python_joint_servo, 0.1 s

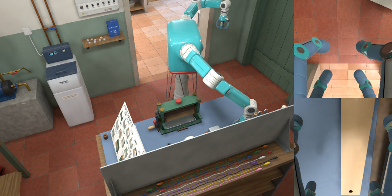R joints 52 91 -89 73 112 -54 105, 358 -662 78, 1 0 -100, -48 -88 -1, 126, tips 0 -72 123, 72 0 123, 0 72 123, -72 0 123. L joints 68 83 -52 112 -79 98 -70, 402 371 309, 0 0 -100, -43 -90 0, 51, tips 0 32 123, 32 0 123, 0 -32 123, -32 0 123. Torso joints 565. Base. Camera -169 -1641 1292, -8 74 -67, 100 3 -8
right.servo_j([0.909, 1.594, -1.561, 1.281, 1.958, -0.943, 1.830])
right.gripper.move(0.126)
right.move_thumb(0.000, -0.072, 0.123)
right.move_index(0.072, 0.000, 0.123)
right.move_middle(0.000, 0.072, 0.123)
right.move_ring(-0.072, 0.000, 0.123)
left.servo_j([1.187, 1.457, -0.903, 1.959, -1.381, 1.707, -1.215])
left.gripper.move(0.051)
left.move_thumb(0.000, 0.032, 0.123)
left.move_index(0.032, 0.000, 0.123)
left.move_middle(0.000, -0.032, 0.123)
left.move_ring(-0.032, 0.000, 0.123)
torso.move(0.565)
base.move(0.000, 0.000, 0.000)

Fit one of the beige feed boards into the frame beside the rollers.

right.servo_j([0.897, 1.587, -1.561, 1.274, 1.961, -0.924, 1.833])
left.move_index(0.032, 0.000, 0.124)
